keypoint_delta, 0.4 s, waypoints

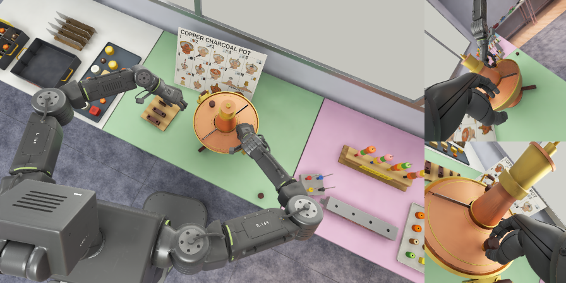R 119 1040 307, 0 100 -2, -15 2 99, 20, tips 12 23 104, 20 55 105, 6 55 105, -8 33 49, -18 33 44. L -149 965 412, 9 100 -3, -95 9 30, 37, tips 13 -15 104, 20 -64 105, 6 -65 105, -8 -33 55, -18 -33 50. Base. Camera 1228, 0 96 26, 100 0 0

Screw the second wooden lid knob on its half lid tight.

R500499501477501523523499483t502511497i499494498m500492497r499501499l500501499 L499500500505500499497500501t500500500i500500500m500500500r500500500l500500500 B500500500
